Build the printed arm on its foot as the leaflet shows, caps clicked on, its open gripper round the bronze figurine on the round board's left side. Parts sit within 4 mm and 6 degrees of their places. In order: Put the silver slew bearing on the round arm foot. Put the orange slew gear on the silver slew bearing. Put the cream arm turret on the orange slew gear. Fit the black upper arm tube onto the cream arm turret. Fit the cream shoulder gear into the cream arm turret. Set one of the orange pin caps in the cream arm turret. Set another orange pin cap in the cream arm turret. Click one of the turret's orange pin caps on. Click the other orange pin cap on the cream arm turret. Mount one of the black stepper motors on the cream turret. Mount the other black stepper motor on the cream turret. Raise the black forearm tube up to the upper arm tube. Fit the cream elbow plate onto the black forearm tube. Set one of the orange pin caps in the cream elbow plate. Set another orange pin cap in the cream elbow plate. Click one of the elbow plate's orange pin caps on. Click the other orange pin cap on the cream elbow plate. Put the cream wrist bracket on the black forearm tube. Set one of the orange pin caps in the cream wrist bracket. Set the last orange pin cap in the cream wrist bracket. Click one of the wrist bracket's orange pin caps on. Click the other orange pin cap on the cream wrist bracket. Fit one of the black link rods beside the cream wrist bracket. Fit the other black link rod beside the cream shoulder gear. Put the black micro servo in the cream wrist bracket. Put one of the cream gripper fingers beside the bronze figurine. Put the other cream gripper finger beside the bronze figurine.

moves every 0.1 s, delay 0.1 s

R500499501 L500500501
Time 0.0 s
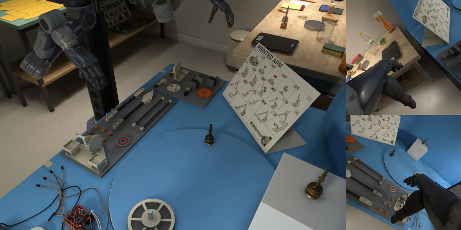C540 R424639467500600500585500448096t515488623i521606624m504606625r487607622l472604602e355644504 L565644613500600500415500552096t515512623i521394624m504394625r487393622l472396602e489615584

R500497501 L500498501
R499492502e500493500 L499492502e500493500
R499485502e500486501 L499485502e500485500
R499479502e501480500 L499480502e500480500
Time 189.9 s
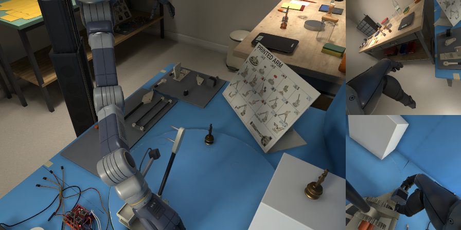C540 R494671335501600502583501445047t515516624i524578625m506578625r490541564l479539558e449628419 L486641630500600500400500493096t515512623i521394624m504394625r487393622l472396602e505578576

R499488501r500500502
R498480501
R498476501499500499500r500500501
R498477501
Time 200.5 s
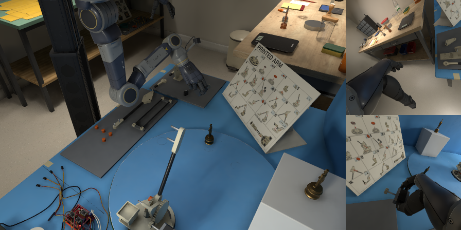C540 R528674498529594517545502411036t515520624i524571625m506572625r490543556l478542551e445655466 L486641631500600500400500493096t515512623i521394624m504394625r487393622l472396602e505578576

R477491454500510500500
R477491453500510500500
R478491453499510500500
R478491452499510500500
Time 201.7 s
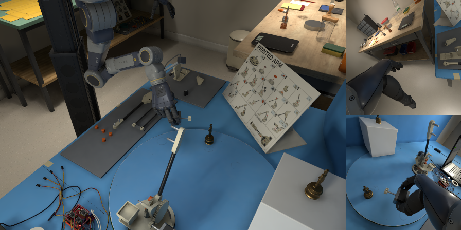C540 R499662435532595503500503400036t515520624i524571625m506572625r490543556l478542551e423652496 L486641631500600500400500493096t515512623i521394624m504394625r487393622l472396602e505578576

R478490453500510500500
R478490453500510500500
R478490454500510501500
R478490454500511501500
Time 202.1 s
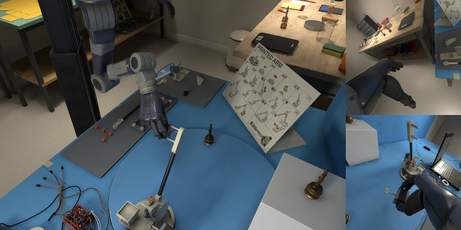C540 R490658414532595498485503401036t515520624i524571625m506572625r490543556l478542551e431655487 L486641631500600500400500493096t515512623i521394624m504394625r487393622l472396602e505578576

R478490454500511500500
R478490454500510500500
R478490453499510500500
R478490454499510501500
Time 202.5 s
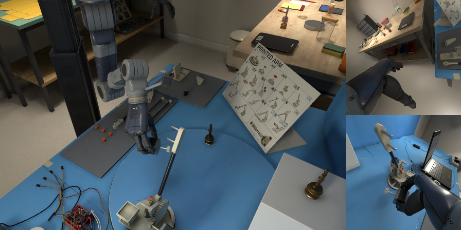C540 R479654391531595493468503405036t515520624i524571625m506572625r490543556l478542551e438655472 L486641631500600500400500493096t515512623i521394624m504394625r487393622l472396602e505578576

R478490454500510501500t504529492
R478490454500510500500e505493462
R479490454499510500500
R482491455499510500500
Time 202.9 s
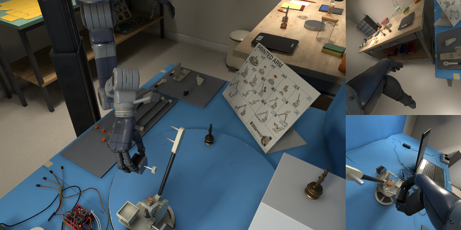C540 R471651372529595489455503411036t515520624i524571625m506572625r490543556l478542551e441652455 L486641631500600500400500493096t515512623i521394624m504394625r487393622l472396602e505578576

R487493456500509500500
R491499461500508500500
R495508470499506500500
R498519481499504501500
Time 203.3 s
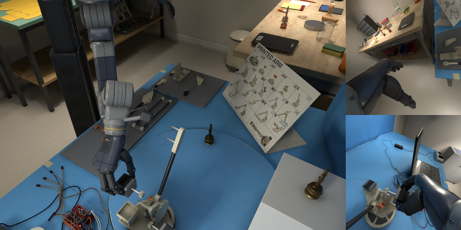C540 R467652355527595486445504416036t516520624i524571625m506572625r490543556l478542551e443648444 L486641630500600500400500493096t515512623i521394624m504394625r487393622l472396602e505578576

R499527491
R499524499
R499511502
hold
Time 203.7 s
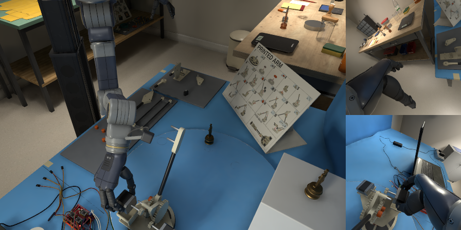C540 R466661352526595486444503417036t516520624i524571625m506572625r490543556l478542551e442649446 L486641630500600500400500493096t515512623i521394624m504394625r487393622l472396602e505578576

hold
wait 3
R499498502
hold
R499498502
